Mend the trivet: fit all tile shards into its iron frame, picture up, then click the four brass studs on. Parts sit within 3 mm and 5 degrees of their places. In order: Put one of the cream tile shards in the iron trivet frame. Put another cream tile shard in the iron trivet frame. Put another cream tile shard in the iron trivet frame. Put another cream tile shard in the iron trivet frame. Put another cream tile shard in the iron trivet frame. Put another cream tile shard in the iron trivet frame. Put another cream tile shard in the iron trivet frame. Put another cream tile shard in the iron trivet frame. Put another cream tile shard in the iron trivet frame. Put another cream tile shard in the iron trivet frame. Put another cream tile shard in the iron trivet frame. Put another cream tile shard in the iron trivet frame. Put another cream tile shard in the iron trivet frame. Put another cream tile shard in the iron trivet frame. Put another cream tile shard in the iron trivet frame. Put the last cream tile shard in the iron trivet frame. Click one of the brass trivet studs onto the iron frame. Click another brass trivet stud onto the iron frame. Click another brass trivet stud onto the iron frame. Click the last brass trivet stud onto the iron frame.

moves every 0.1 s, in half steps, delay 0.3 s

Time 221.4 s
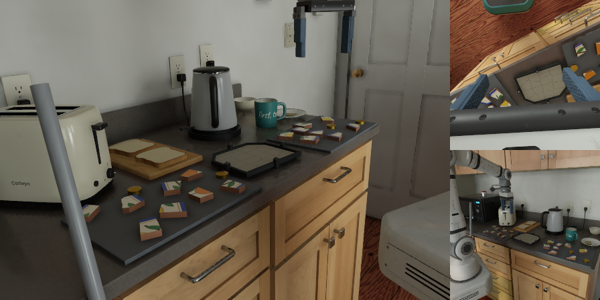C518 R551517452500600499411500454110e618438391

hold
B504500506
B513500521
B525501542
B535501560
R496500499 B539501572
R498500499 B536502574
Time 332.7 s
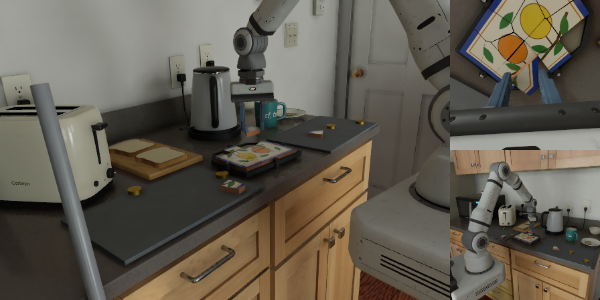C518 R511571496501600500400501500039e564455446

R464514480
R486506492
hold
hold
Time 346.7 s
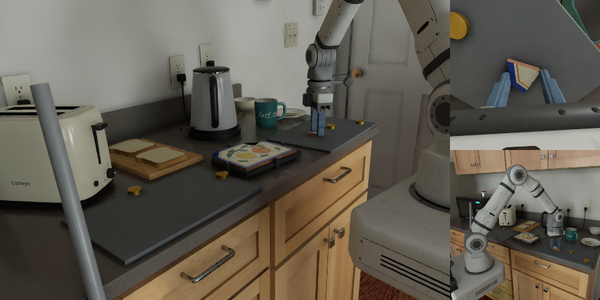C518 R569583531500600500511500401044e587459467

R490452496500502500500
R477436489
R444442474500504500500
R411464459500508500500
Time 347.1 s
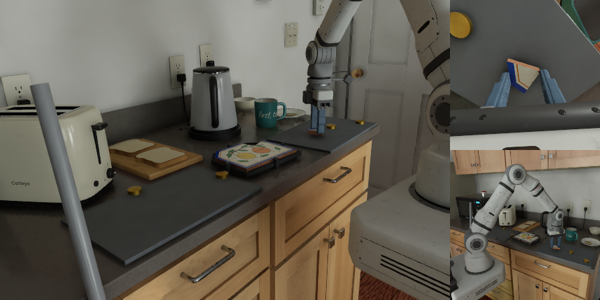C518 R568579531499600500511500401044e588457465

R386484449499510499500
R374498443500510500500
R371508441500510500500
R371518441499510501500
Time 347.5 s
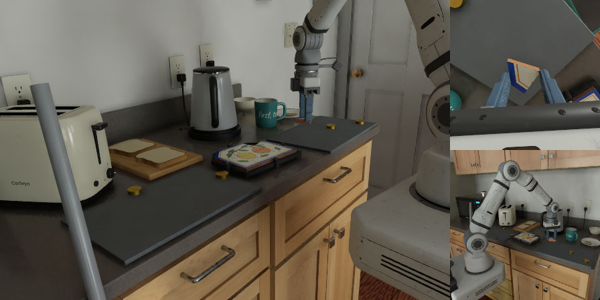C518 R552570524500600500506500400044e582454457

R379524445499510501500
R394526451499510501500
R427520466
R459514483500504503500
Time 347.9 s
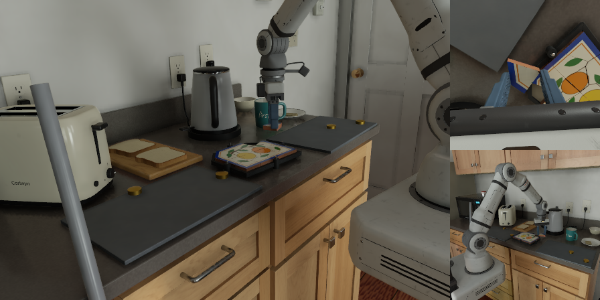C518 R527573513501600500499500400044e570456454

R484506493
hold
hold
hold
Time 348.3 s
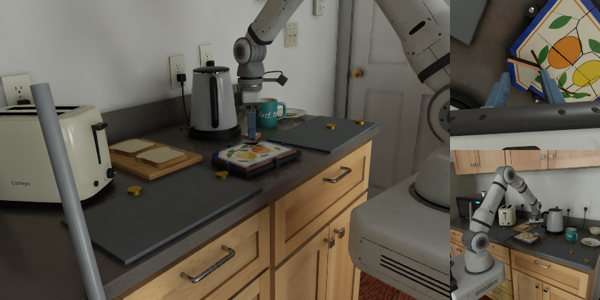C518 R516576508500600499495499400044e564459453

R501508501
R500514500
R500518500
R500516500
R501512499
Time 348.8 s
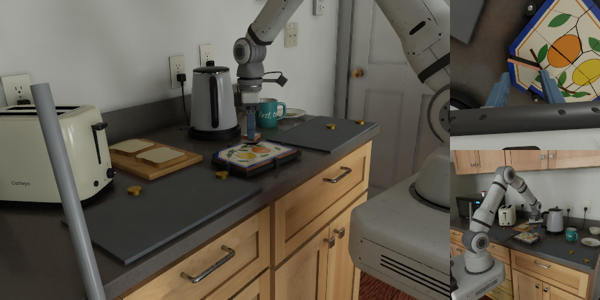C518 R516577508500600499495499400044e563459454

R500510497
R500508497
R501506499
R501504499
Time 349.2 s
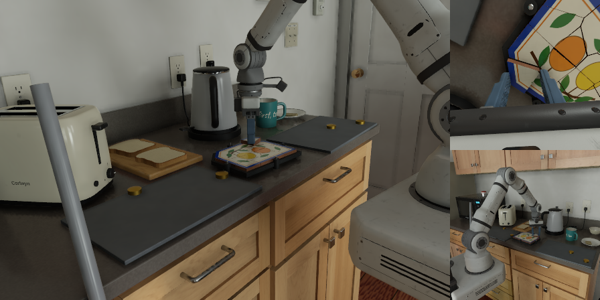C518 R516580508500600499495499400044e563460455

hold
hold
hold
R500498500
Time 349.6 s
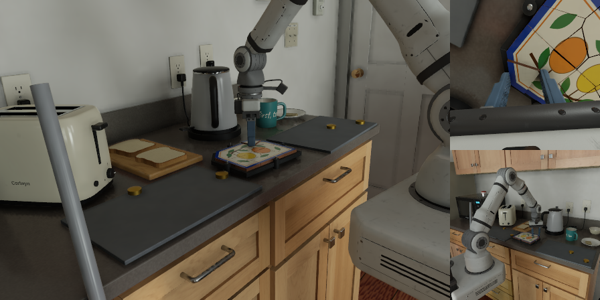C518 R516582507500600499495499400044e562461455

R500496500501498499510
R500498500501498499504
R500498500500500500500
hold
hold
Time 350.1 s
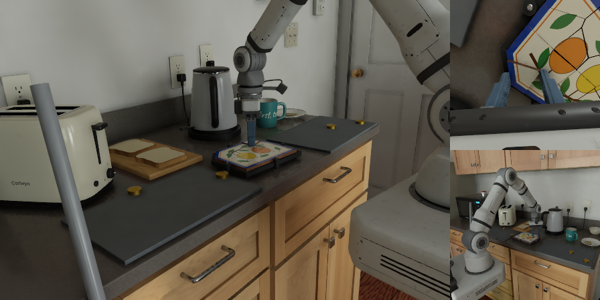C518 R516581507500600500496500400044e562460455

hold
hold
R500492500
R501480501
R509456505
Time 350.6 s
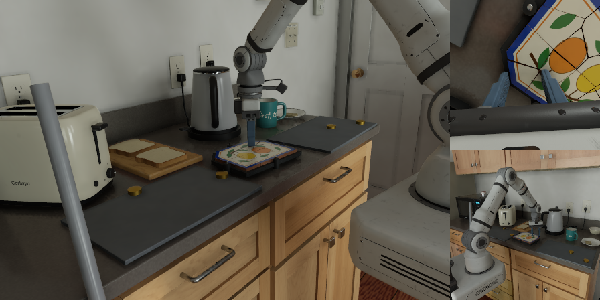C518 R516581507500600500495500400048e562460455

R521440512500500500494
R550446531500502500500
R579466551
R599486567500504500500
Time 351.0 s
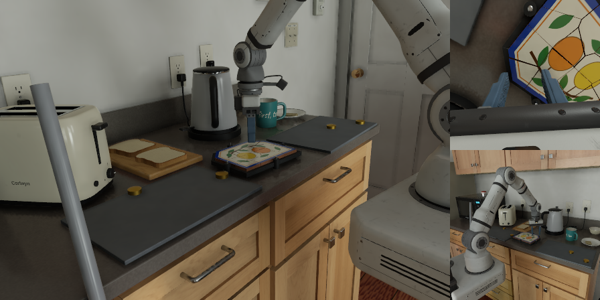C518 R517575508500600500496500400048e566457453

R609494574500504500500
R613500575500504500500
R616500575500504497500
R615500577500504497500
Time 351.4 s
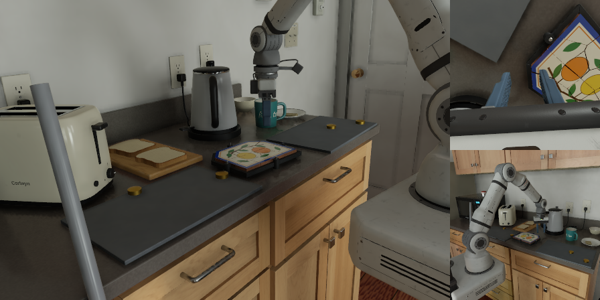C518 R533569519500600500493500400042e575455456

R613502575501504499500
R613512575500504500500
R612522574500504500500
R605530570501504499500
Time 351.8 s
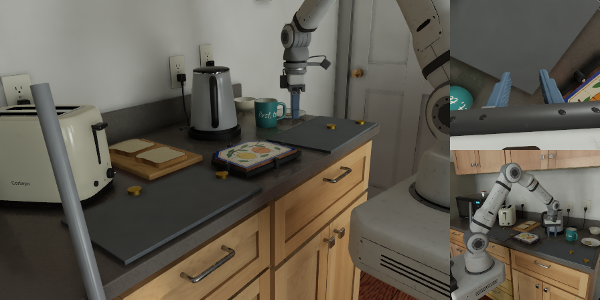C518 R557569534500600499491499400042e585457464

R593532562501504499500
R565524542
R534516525
R513506510
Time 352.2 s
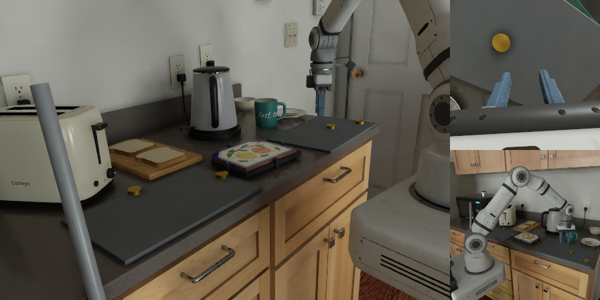C518 R579574549500600499488499401042e593464474

hold
hold
hold
hold
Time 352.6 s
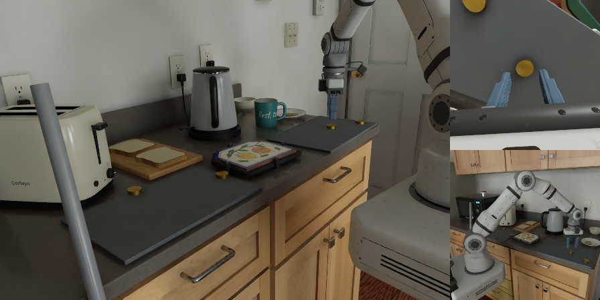C518 R586577554500600499487499401042e595466477

hold
R500514500
R500526500
R500536500
R500534500
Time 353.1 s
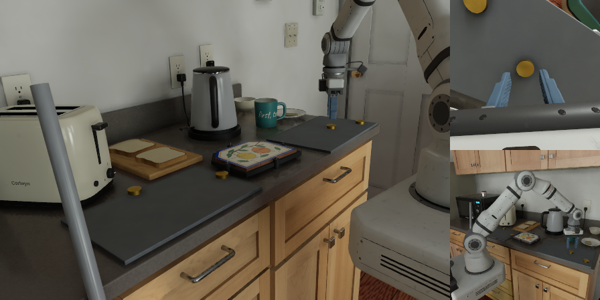C518 R586577554500600499487499401042e595466477

R499524499
R499514499500500500478
R500506500
hold
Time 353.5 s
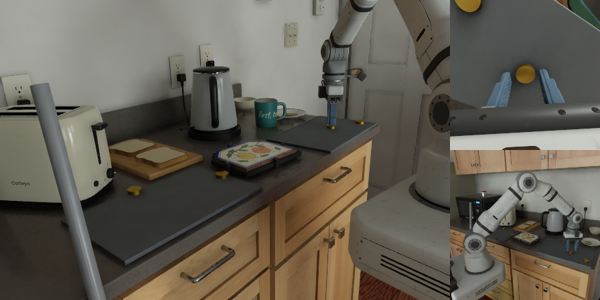C518 R586584554500600499487499401042e595469480

hold
R500498500
R500488500
R500472497
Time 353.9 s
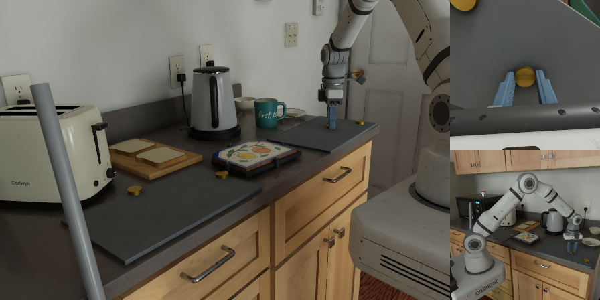C518 R586585553500600499487499401030e595469480

R494444492
R483424481
R458432457500502500500
R435456432
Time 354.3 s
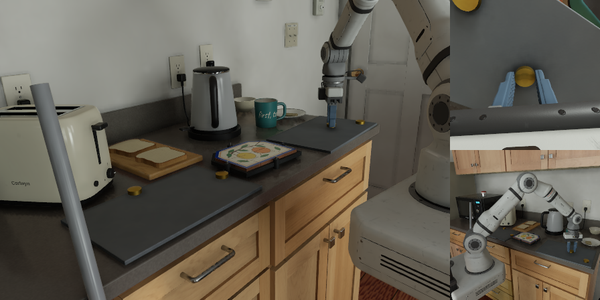C518 R586582553500600499487499401030e595467477

R417480413500502500500
R410492406500502500500
R407500400
R406504402499502501500
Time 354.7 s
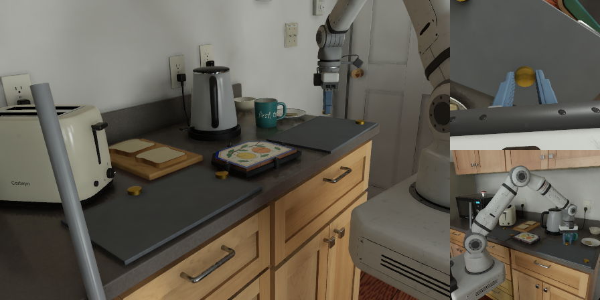C518 R576570543500600500486500401030e591458466

R406512402
R409520402499502501500
R413528409
R423530418500502500500
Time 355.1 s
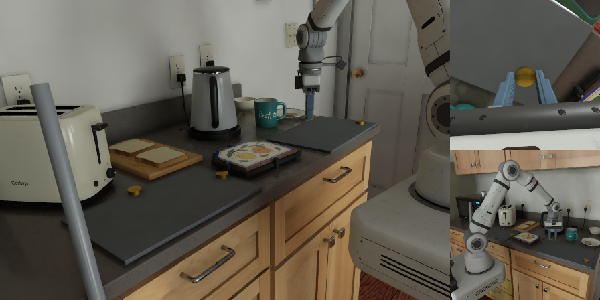C518 R557570523500600500485500401030e583452455

R446524443
R470516468
R488506489
R497502497
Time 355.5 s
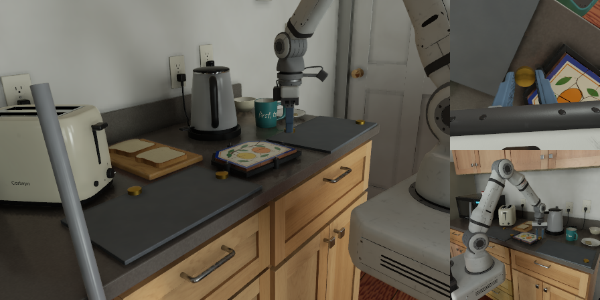C518 R540575505501600500484500401030e576451449

hold
hold
hold
R500506500
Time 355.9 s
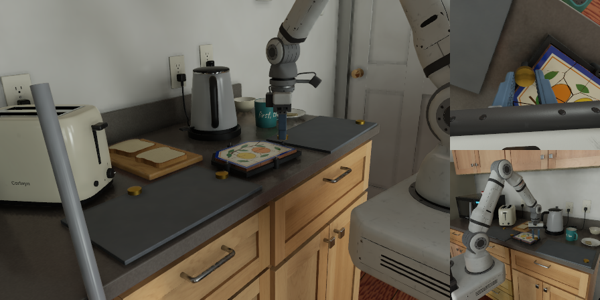C518 R538577503500600500484500401030e575452449

R499512501
R499514501
R499512501
R500512497
R500514500
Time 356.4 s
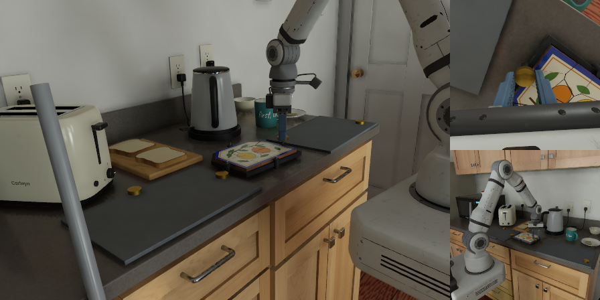C518 R538579503501600500484500401030e574453450

R500512500
R500510500
R500512500
R500514500
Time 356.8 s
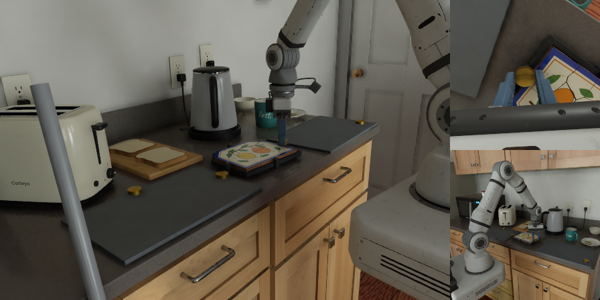C518 R538581503500600500484500401030e574453451

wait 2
R500508500
R500504500
R500500500
R500496500
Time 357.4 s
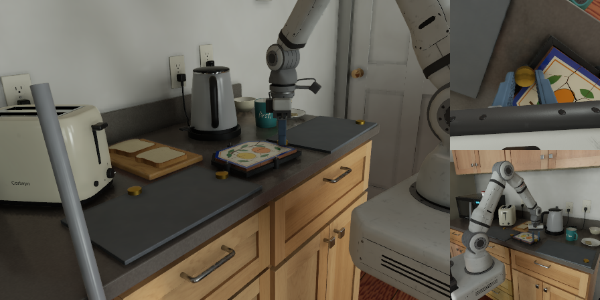C518 R538581503500600500484500401030e574453451

hold
hold
R500496500500500500510
R500496500500500500504
hold
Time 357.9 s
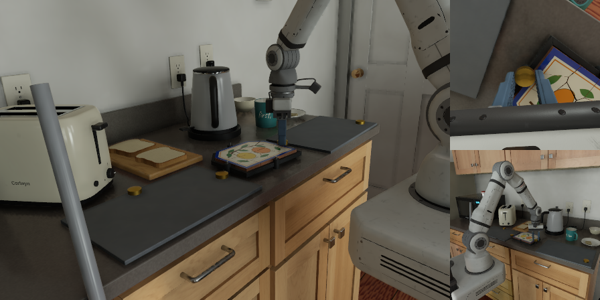C518 R538581503500600500484500401030e574453451

hold
R500498500
R500492500
R501480501
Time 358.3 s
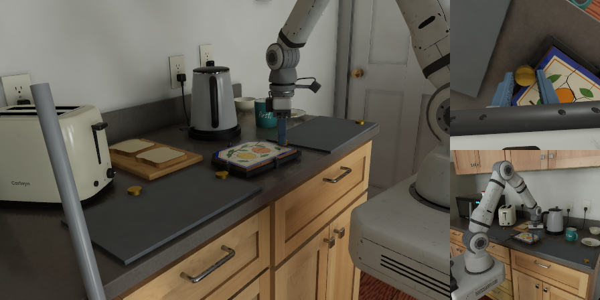C518 R538580503500600500484500401034e574453451

R509462505
R519448515500502500509
R546452536499504501500
R573468559499504501500
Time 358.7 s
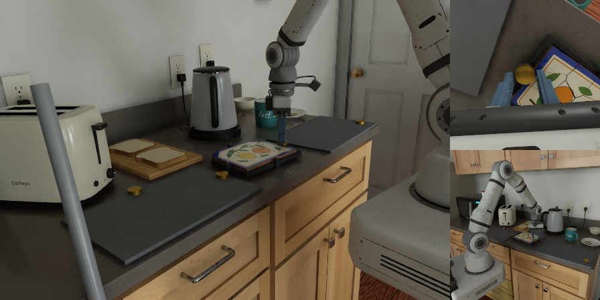C518 R538578503501600500484500401034e576452449

R595486577500506500500
R604496583501506499500
R605500584501506499500
R607500585500506500500
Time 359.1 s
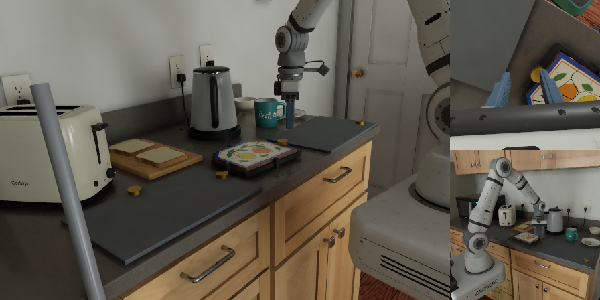C518 R548569512499600499481499402043e583450450

R608502587500506500500
R608502587501506499500
R607502585500506497500
R607502585500506497500
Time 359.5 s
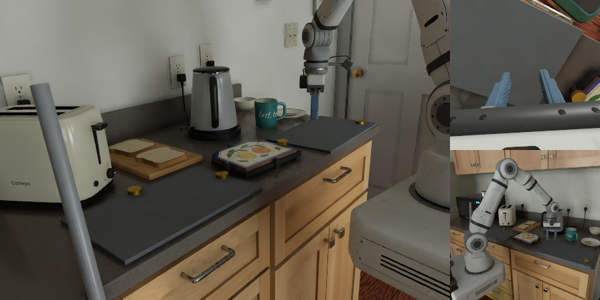C518 R570569529499600499477499403043e591453460

R605510587501506499500
R605520584501506499500
R599530578500506500500
R586534572
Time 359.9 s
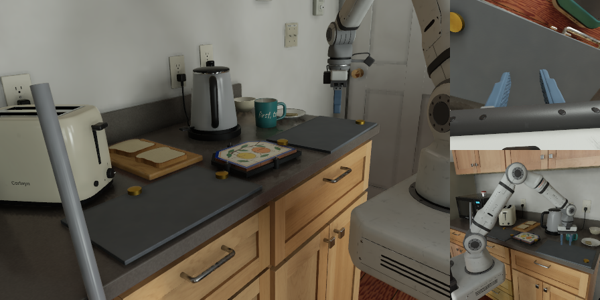C518 R592570547500600499473499404043e600461471

R560526550501504499500
R533516526
R511506508
hold
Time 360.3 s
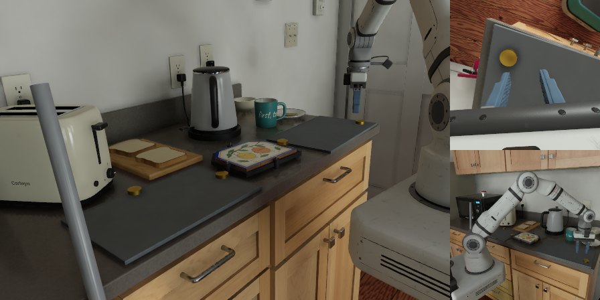C518 R611576562499600499470499405043e608471482

hold
hold
hold
hold
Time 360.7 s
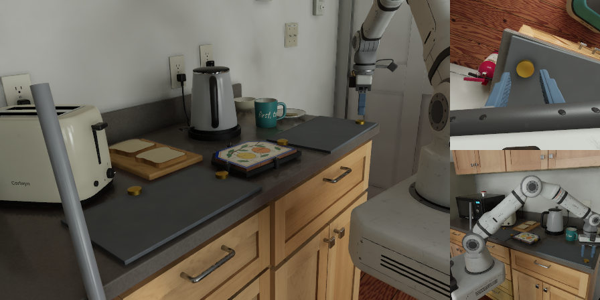C518 R614577564500600499469499405043e608472483

R499512501
R499526501
R500536500
R500534500
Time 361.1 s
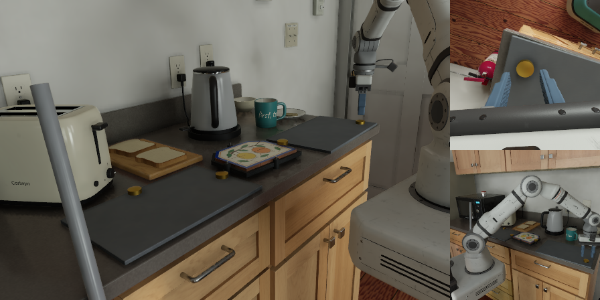C518 R614578564500600500469500405043e608472483

R500526497
R500514500501500501477
R500506500
hold
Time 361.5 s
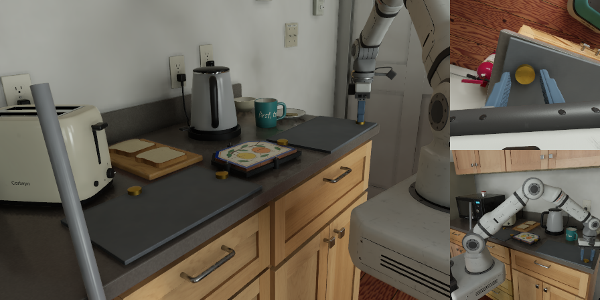C518 R614584564500600499469500405043e608475486

hold
hold
hold
R500498500
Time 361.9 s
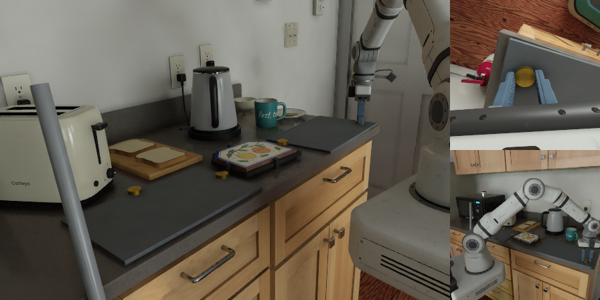C518 R614585564500600500469500405029e609475486

R500488500
R499472499
R494444492
R484422482
R461430457500502500500
R436456431
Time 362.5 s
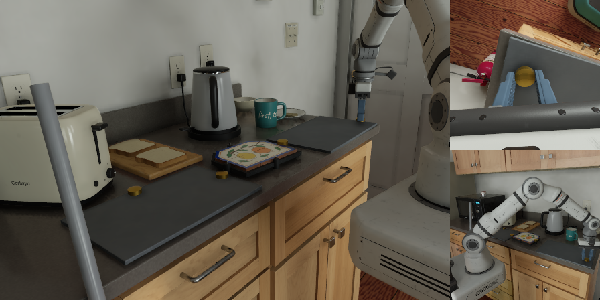C518 R613580564500600500469500405029e608473484

R419480411499504499500
R412492404
R409498402499504501500
R409500402499504501500
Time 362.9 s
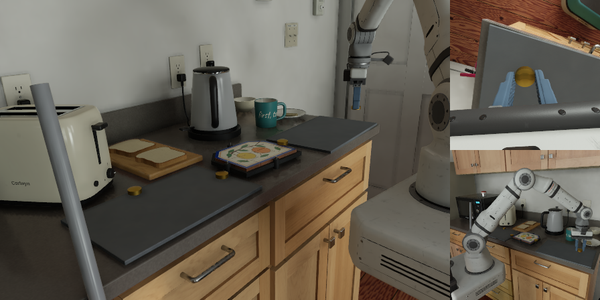C518 R602569552500600500467500406029e603461472

R407500400499504501500
R407500400499504501500
R409500399499504501500
R410498400499504501500
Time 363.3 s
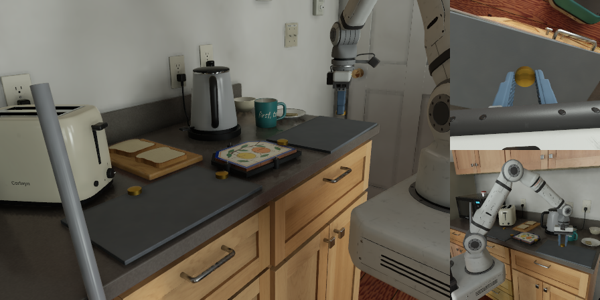C518 R583569531500600500464500407029e595453459

R409498402500504500500
R407500400500504500500
R407500400499504501500
R407502400499504501500
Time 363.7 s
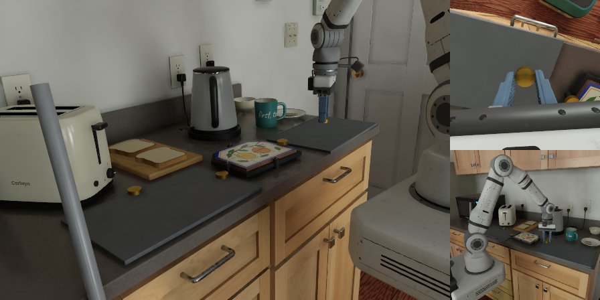C518 R565569511500600500462500408029e589447447

R407510403499504501500
R407520403499504501500
R413530409499504501500
R423534418
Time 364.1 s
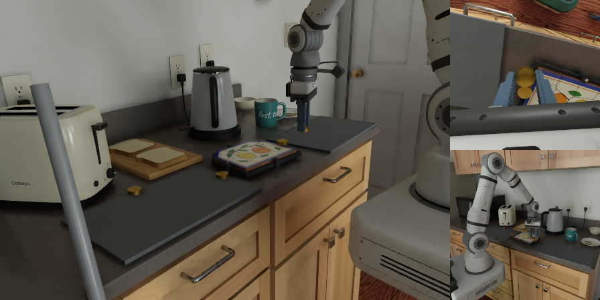C518 R546570491501600500459501409029e583445437

R446526443499502501500
R470516468
R488506489
R496502499
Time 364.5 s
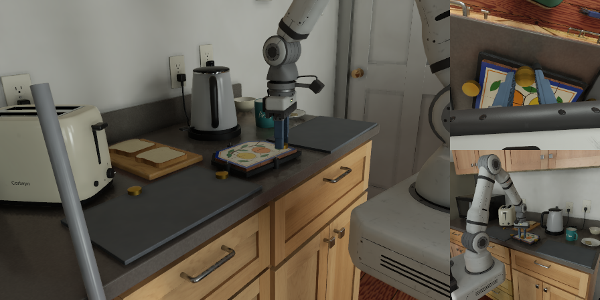C518 R531576474501600500457500410029e576446434

hold
hold
R500506500
R500512500
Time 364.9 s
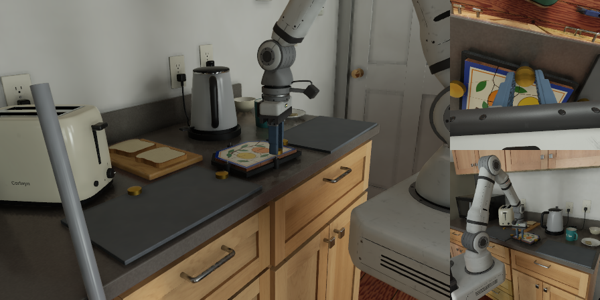C518 R529577473500600500457500410029e574446434

R500514500
R500512500
R500514500
R500514500
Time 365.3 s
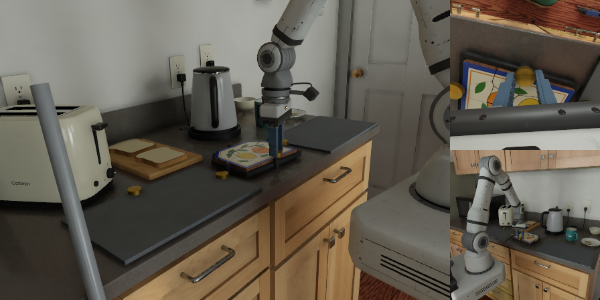C518 R529579473500600500457500410029e573447435

R500512500
R500512500
R500514500
R500516500
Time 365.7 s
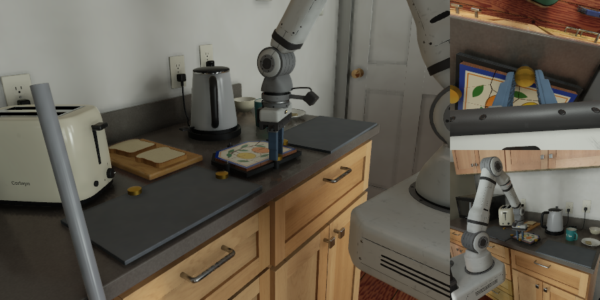C518 R529581473500600500457500410029e572448436

R500510500
R500504500
R500498500
R500496500
R500494500
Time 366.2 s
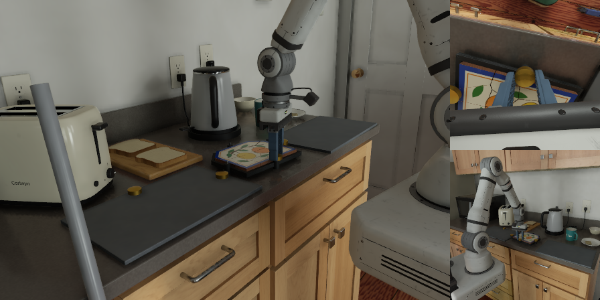C518 R529581473500600500457500410029e572448436

hold
hold
R500498500
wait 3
R500500500
hold
